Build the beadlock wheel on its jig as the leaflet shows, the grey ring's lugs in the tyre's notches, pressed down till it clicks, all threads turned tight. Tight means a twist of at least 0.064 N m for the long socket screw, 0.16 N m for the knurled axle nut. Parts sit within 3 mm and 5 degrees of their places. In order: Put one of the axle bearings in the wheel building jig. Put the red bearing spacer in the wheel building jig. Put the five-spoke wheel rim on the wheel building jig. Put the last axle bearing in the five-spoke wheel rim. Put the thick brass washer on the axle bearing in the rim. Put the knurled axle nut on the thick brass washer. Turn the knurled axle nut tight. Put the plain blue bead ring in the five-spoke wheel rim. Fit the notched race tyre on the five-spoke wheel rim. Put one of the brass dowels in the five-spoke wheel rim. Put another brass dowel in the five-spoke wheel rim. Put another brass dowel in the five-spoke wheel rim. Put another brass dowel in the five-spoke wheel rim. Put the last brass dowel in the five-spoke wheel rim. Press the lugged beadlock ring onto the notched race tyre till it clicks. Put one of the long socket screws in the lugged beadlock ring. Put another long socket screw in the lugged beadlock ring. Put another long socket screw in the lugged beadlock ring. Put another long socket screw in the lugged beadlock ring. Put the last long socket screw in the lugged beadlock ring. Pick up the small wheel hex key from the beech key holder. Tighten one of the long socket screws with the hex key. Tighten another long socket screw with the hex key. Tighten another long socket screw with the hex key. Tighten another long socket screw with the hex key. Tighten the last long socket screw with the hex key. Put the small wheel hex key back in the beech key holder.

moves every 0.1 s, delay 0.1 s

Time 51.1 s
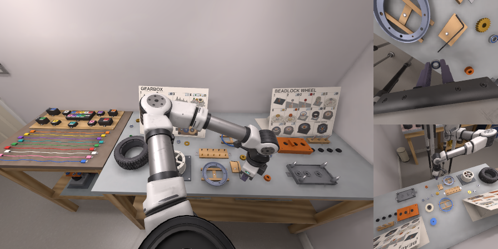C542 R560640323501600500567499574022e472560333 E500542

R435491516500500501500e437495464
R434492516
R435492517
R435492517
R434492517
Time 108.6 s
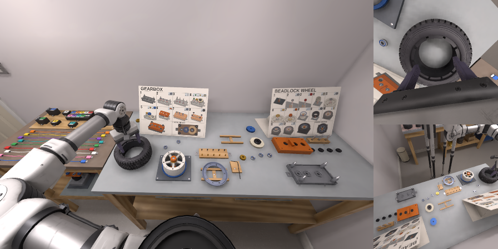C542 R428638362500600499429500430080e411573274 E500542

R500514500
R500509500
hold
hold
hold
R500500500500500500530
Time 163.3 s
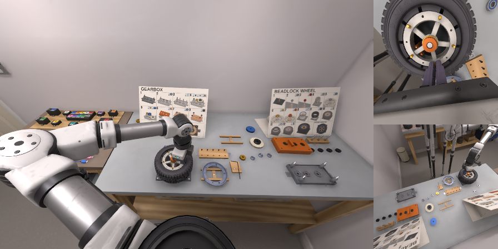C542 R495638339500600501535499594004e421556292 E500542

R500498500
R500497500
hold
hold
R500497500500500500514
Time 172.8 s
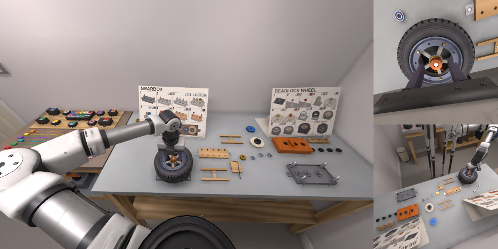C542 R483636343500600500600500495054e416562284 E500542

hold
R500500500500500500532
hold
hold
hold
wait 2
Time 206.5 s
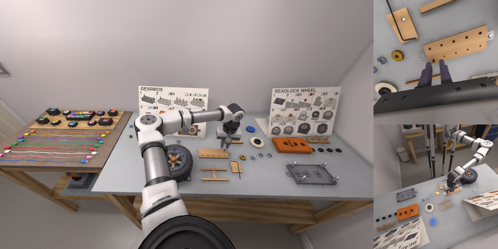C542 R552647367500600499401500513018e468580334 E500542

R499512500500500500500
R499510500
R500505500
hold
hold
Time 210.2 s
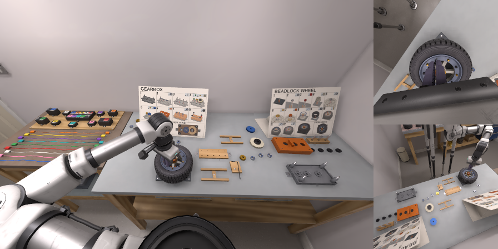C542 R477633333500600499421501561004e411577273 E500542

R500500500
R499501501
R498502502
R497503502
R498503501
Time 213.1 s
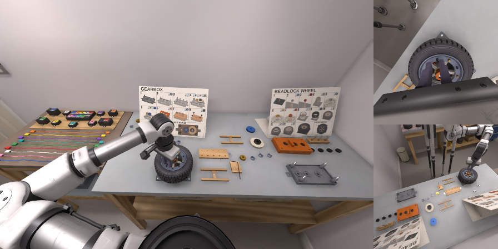C542 R480634334499600497419501559017e411577275 E500542

R551497501489492507500
R553499501489491507500
R553500501489491506500
R554502501488492506500
R553504501488492505500
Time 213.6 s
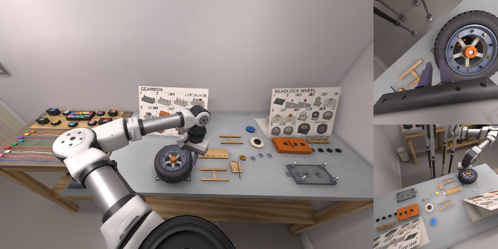C542 R507632334488596475411501546017e429571307 E500542

R553507501488492505500
R552509500488492504500
R552511500488492504500
R552512501488491504500
R552513501488491503500
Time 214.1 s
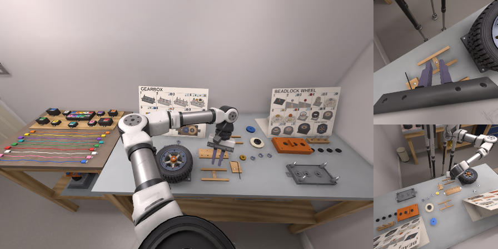C542 R535637334484586452405500532017e457576330 E500542

R551515501488492503500
R549518501488492502500
R548522501487491502500
R536523500490493501500
R517519500
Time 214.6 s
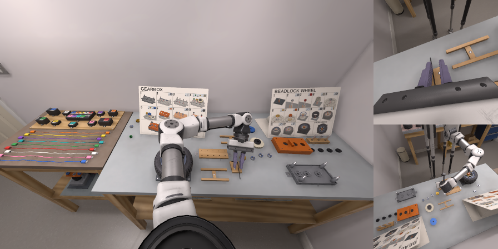C542 R562646334488571431401500517017e484588338 E500542

R503512500
hold
R499501500500500500500
hold
hold
R500504497
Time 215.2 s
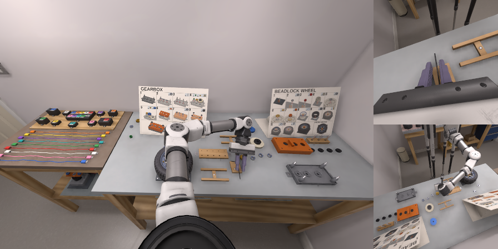C542 R564651334489570430401500515017e489593338 E500542

R499507495
R499508494
R499506494
R499505494
R499507493
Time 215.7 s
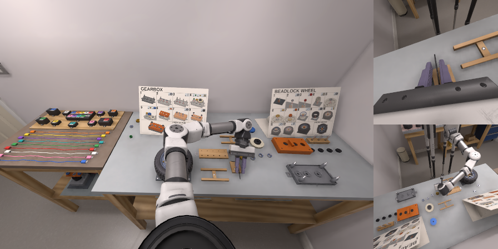C542 R564653332490571430401501515017e488594338 E500542

R499505496
hold
R500501500
hold
R500501500500501500482
hold
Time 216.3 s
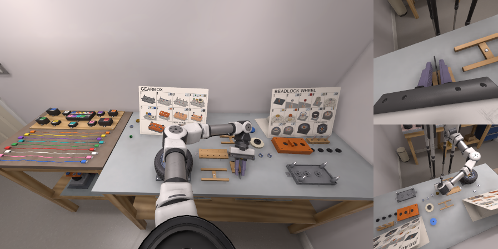C542 R563655330489570430401500516017e488595338 E500542

hold
hold
hold
hold
R500499500e500495501
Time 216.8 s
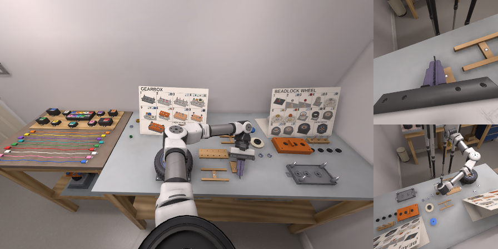C542 R563655330489570430401500516002e488595338 E500542

R500493500
R500484502504499499500
R494471514521495494500
R488461527540491489500
R484458534550488487500
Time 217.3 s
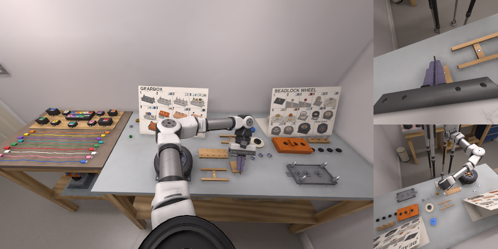C542 R561646334496584446401503512002e482587338 E500542

R485466534550488488500
R490490525543490490500e462460478
R495514514537493492500e480477486
R496524509534494493500e489493493
R493520518534493493500e493507498
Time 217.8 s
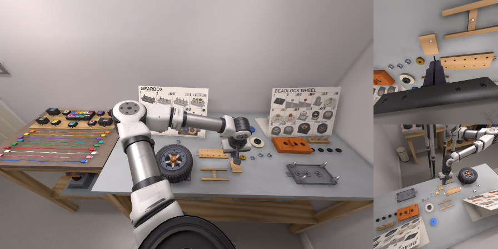C542 R556640347518595525402518502002e458563328 E500542

R488514530535492493500e494513500
R486511533534493493500e497520502
R491511521522495496500
R497511508
R499508502502499500500
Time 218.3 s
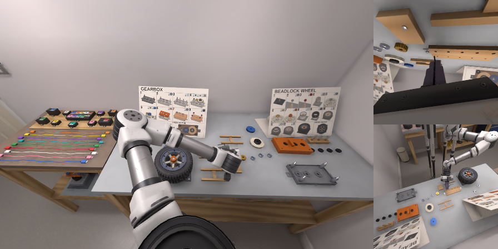C542 R551648359523569569404528504002e455570328 E500542

hold
hold
hold
R500501501
R499502500
R499504500
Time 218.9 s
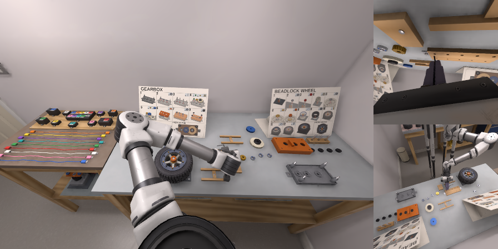C542 R551649359522568570404528504002e456573329 E500542

R500505500
R501506500
R501506500
hold
hold
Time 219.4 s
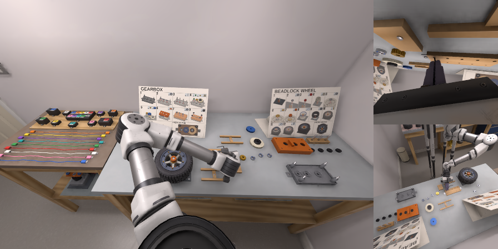C542 R551652359522568570404528504002e456575329 E500542

hold
R500500500500500500516
hold
hold
hold
hold
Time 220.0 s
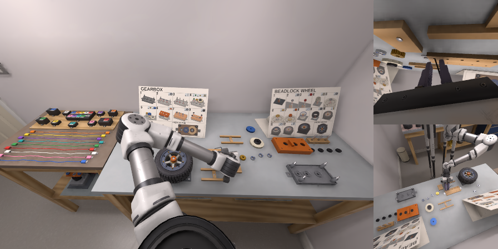C542 R551652359522568570404528504018e456575329 E500542

hold
R497495496500500496500
R492488488500500488500
R487478484492493483500
R484469486479480482500
R485468491469471483500
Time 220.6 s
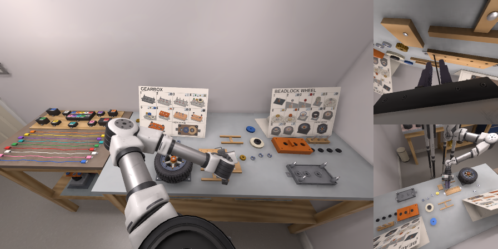C542 R548647355529567568409542498018e446575323 E500542

R488474496465468483500
R491480501465468483500
R493484504465468483500
R495489507466469483500
R498495509467470484500
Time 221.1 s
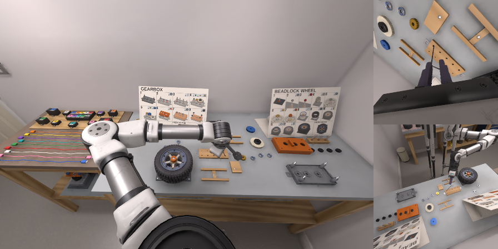C542 R542634354525591532446541426018e439574317 E500542

R501500510470473485500
R502504511473476487500
R502505509481482490500
R502503505491491495500
hold
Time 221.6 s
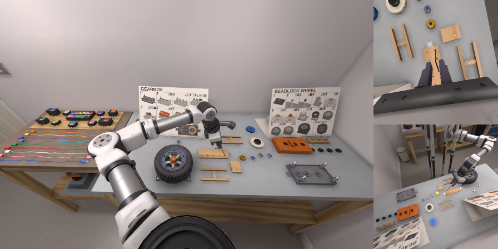C542 R542633359541591499494501400018e438585317 E500542

hold
hold
R503507499501501501500
R506513498
R508515498501500501500
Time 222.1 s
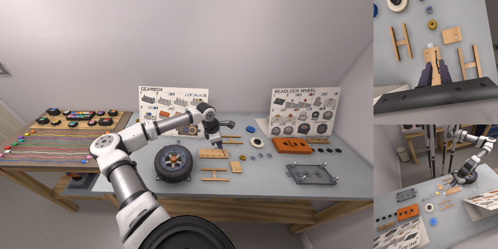C542 R543635359541591498496500400018e439586317 E500542

R507514499
R504509499501500500500
R501503500
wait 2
R500500500500500500482
hold
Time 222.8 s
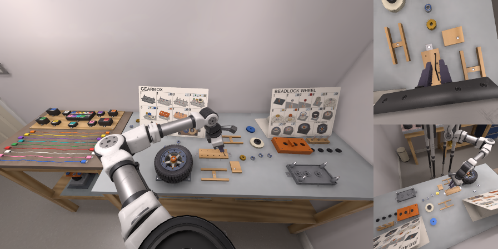C542 R545640358541591499496501400018e440588318 E500542

hold
hold
hold
hold
R499497500
R496491500
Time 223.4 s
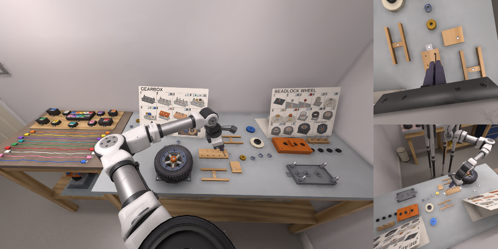C542 R545640358541591499496501400002e440588318 E500542

R489482500500489502500e492489494
R479473499499469505500
R473469498498455507500
R470468498497451507500
R468472498495450507500
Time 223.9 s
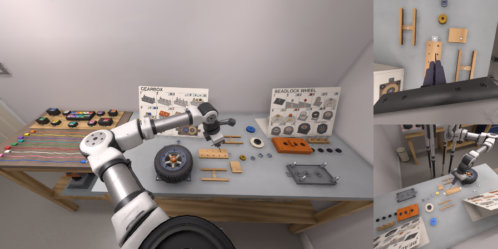C542 R537630358532594512534501406002e436578315 E500542

R466476498493449506500
R463481497493449504500
R460484497493450503500
R459487497492450502500
R458488497491450500500
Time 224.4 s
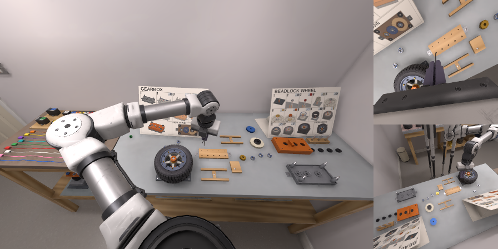C542 R518617357506598520596500471002e432559308 E500542

R458491497491450499500
R457493497492450498500
R457496497493450496500
R457496497494450495500e483499472
R466502498496462496500e487503479
